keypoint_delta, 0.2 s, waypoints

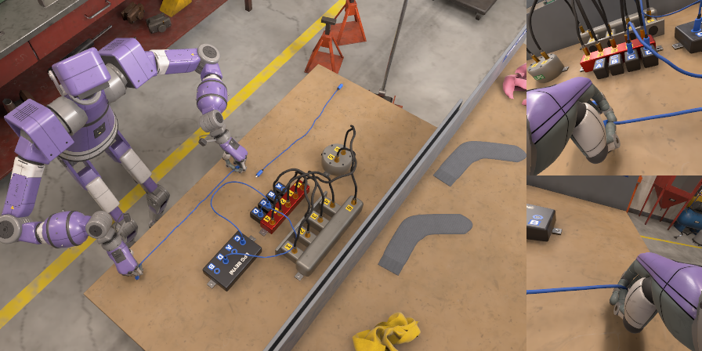R -458 1607 679, 22 97 10, 40 1 -92, 0, tips 14 53 94, 20 44 106, 7 46 63, -10 44 56. L -150 1613 1072, -9 97 -22, -93 -1 36, 0, tips 15 -40 103, 19 -54 108, 7 -45 63, -10 -43 56. Base. Camera 1639, -2 84 55, 100 3 0

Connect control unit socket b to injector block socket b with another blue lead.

R509511500468506491471506483t506506502i504487486m500499500r500500500 L495510487512505530512505530t506482488i504520485m500501501r500500500 B500500500
